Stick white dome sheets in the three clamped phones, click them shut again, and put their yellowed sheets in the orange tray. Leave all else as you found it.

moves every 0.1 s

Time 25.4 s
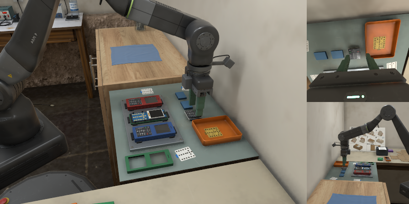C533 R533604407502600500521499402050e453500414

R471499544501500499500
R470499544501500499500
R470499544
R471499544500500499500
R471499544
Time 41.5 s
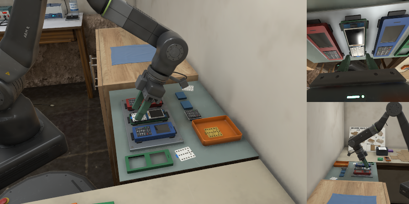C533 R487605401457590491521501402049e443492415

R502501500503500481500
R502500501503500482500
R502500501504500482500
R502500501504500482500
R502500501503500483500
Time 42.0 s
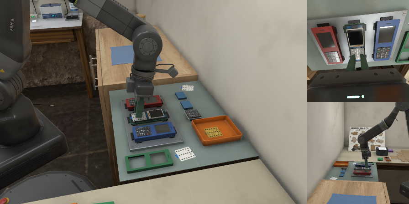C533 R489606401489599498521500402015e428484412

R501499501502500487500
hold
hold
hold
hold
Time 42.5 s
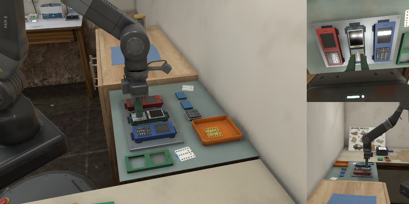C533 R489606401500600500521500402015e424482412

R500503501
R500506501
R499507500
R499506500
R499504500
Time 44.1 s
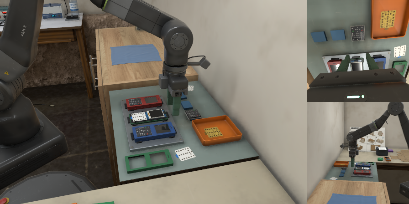C533 R519604406499600500521501402051e442492414

R546501507
R536505505
R524509503
R511506501
R503502501
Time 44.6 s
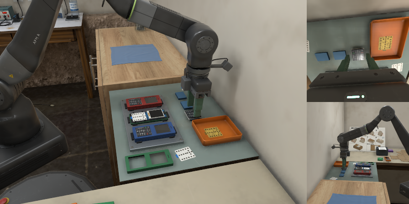C533 R534607408499600500521501402051e454501415

R499499500
hold
hold
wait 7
R499502500
R499506500
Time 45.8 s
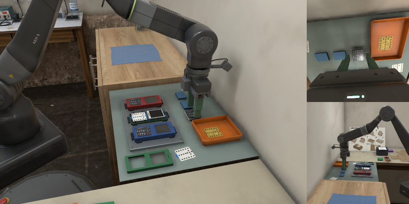C533 R534607408500600500521501402051e454501415

R499508500
R498506500
R498503500
hold
hold
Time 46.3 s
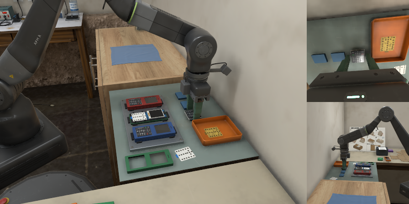C533 R534610408500600500521501402051e455502415

R499499500500500499486
hold
hold
hold
hold
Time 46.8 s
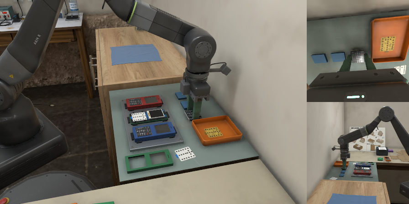C533 R534610408500600500521500402039e455502415

hold
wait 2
R499491500
R497484500
R485481498499500499500
R471484496
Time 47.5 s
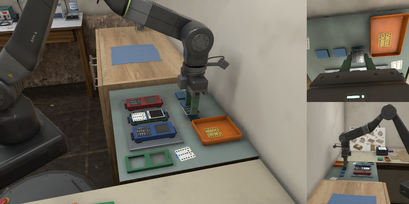C533 R530605407501600500521499402040e452499415

R459489494499500498500
R452495493499499498500
R450499493499499498500
R450499494498500498500
R450499494498500498500
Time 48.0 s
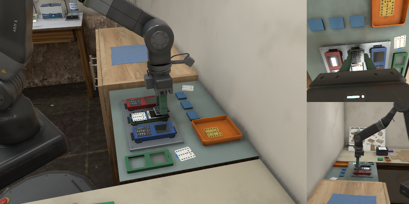C533 R505603404505600497522496402040e433487413

R451500494
R460503495499500499500
R471506496
R485504498
R495501500
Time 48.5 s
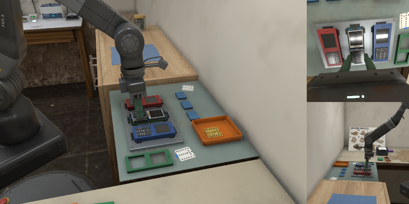C533 R490605401507600496522495403040e420481412

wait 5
R500500500
hold
hold
hold
R499501500
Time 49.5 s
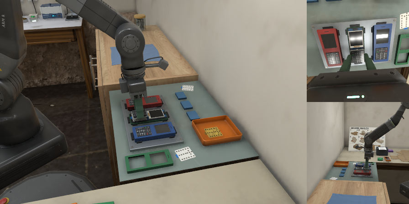C533 R490605402507600496522495403040e421481412

R499503500
R499504500500499500500
R499503501
R498502501
R498500501
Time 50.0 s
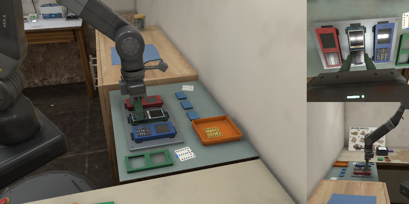C533 R489607402507600496523495403040e422482412

R498499501
R498499502
R498500501503500500500
R498501501506500501500
R498501501505502501500
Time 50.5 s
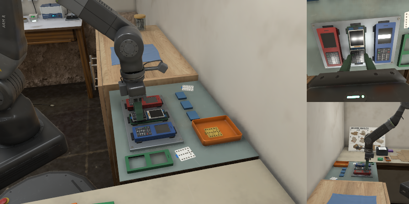C533 R489607402506600501523500403040e422482412

R498500500501503501500
R498501500499502503500
R498501500499500506500
R499501500
R499500500500499502500
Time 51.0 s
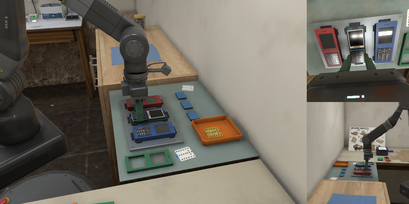C533 R489607402501600500521500402040e424483412

hold
hold
R499500500500500500510
R499500500500500500509
hold
hold
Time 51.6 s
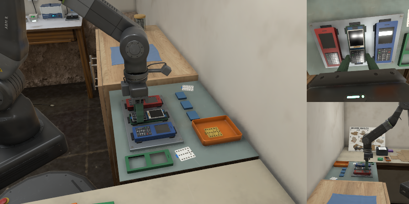C533 R489607402500600501521501402050e425483412

hold
hold
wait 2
R500494501
R500489498
R502489483
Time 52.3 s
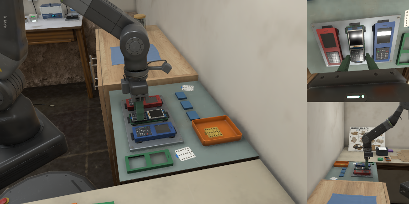C533 R490605401500600501522501402049e423482411

R506494466500500500512
R508498456
R509499454
R508500453
R508500453
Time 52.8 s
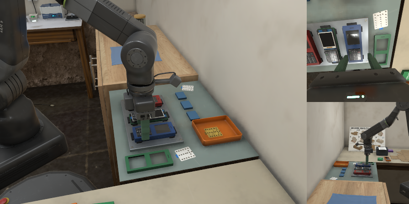C533 R494604380500600501522501402061e428484403

R508502454
R508504456
R506508466
R504510477
R501508489
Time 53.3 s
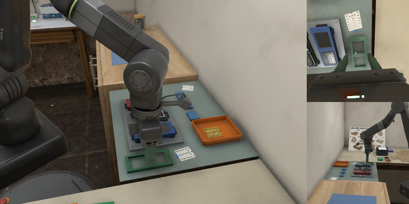C533 R498608359500600501522501402061e435489393

hold
R499499501499500500500
hold
hold
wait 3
R500504500
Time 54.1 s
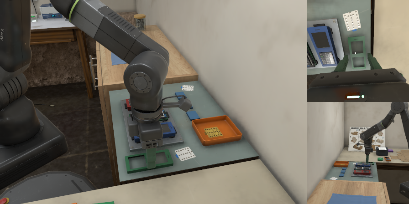C533 R498608359500600500522500402061e436489393

R500509500
R500510500
R499508501
hold
hold
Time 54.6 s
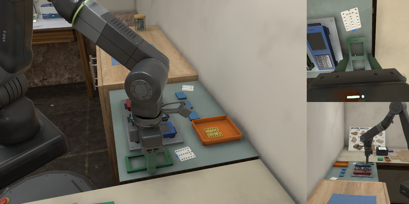C533 R498612359500600500522500402061e438491392

hold
R500500500500500499481
hold
R499499500500500500500
hold
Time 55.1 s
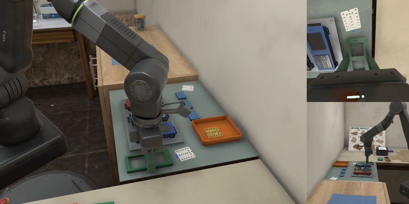C533 R498612358500600500522500402052e438491392

hold
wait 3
R499494501
R499487502
R499477507499500500500
R499472516498500499500
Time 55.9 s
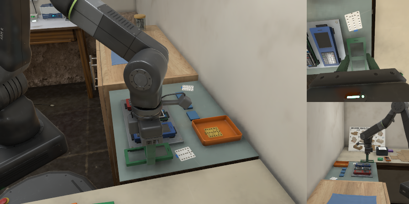C533 R498605360501600499521499402052e435489394

R498480533497500498500
R498493548496500498500
R498499555495499498500
R498499556495499497500
R497499555496500497500
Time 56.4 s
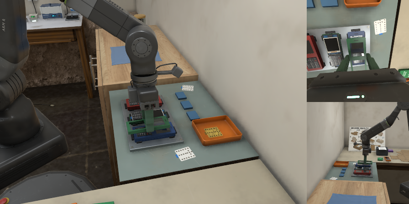C533 R497602386505599491522490403052e427484406

R497500553496500497500
R498503545497499498500
R499506534
R499505518500500499500
hold
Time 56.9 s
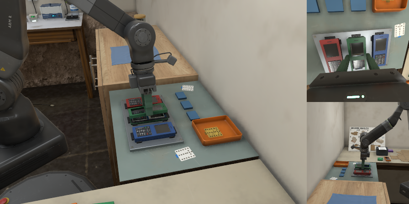C533 R496604404508599487522485404052e425483415

R499499501
R499499500
hold
R499502500
R499504500
R499506500
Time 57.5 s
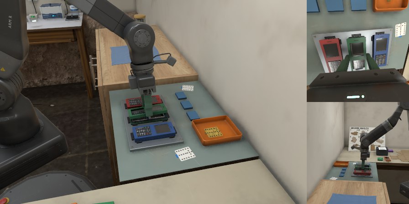C533 R496605404508599487522485404052e425483416

R499505500
R500503500
R501500499
hold
R500500499
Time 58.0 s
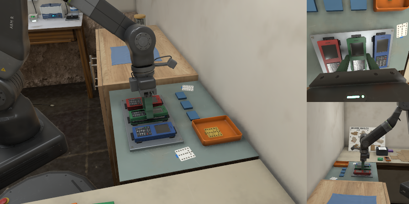C533 R497606404508599487522485404052e427484416

R500501499502501502500
R500502498504501504500
R499502499506501504500
R499502499507500503500
R499502500507500502500
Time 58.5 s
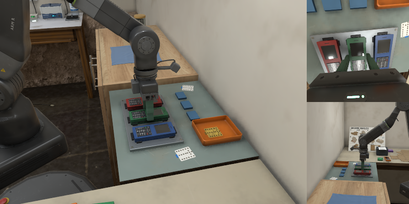C533 R497608403502600495521494402052e429485414

R499502500506500501500
hold
hold
R499501501500500500500
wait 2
R499503500
R499505500
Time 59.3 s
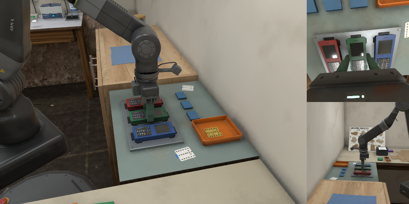C533 R497608403501600500521500402052e430485412

R499507500
R499509501500500501500
hold
hold
R499503500
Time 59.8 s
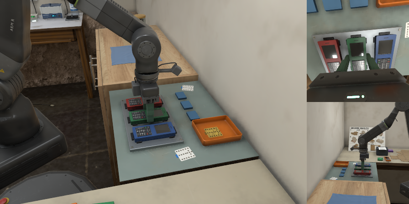C533 R497608403501600500521500402052e431485413

R499498500
R499497500
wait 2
R499498500
R499500500500500500510
R499500500500500500509
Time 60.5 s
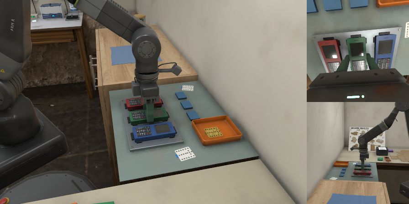C533 R497608403501600500522500402053e430485413

hold
hold
hold
hold
R499492501
R498485504
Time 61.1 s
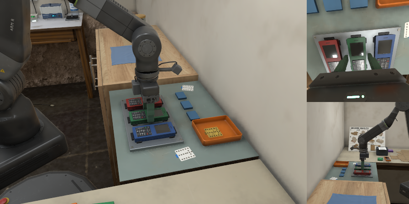C533 R497607403500600500521500402061e430485412

R495486515
R493493526
R492498534
R492499535
R493499530
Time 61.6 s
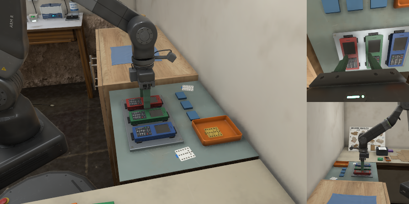C533 R494604418501600500522500402061e425483417

R494500523
R496500513
hold
hold
hold
hold
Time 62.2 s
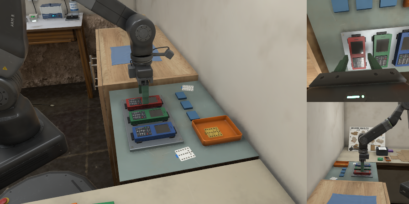C533 R493604423501600500521500402061e424483419

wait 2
R499504500
R499509500
R499510500
R499508500
R499504500
